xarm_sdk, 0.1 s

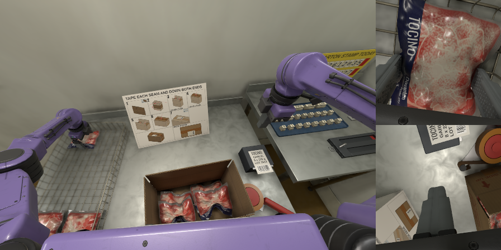R 398 -292 327, 0 0 -100, -100 0 0, 0. L 576 549 24, 3 21 -98, 100 -6 2, 94. Base. Head -4 54. Camera 117 -10 733, 59 -4 -81, -7 -100 0
right.set_servo_cartesian([398.2, -291.6, 327.5, -179.9, 0.2, -89.9])
right.set_gripper_position(0)
left.set_servo_cartesian([575.7, 549.1, 23.7, 179.0, -12.2, 86.9])
left.set_gripper_position(850)
base.move(0.0, 0.0, 0.0)
head.move(-3.9, 54.1)

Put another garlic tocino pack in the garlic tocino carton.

right.set_servo_cartesian([398.7, -290.9, 326.1, -179.9, 0.2, -89.9])
left.set_servo_cartesian([576.1, 550.4, 10.0, 180.0, -11.9, 86.2])
left.set_gripper_position(802)
base.move(0.1, 0.0, 0.0)
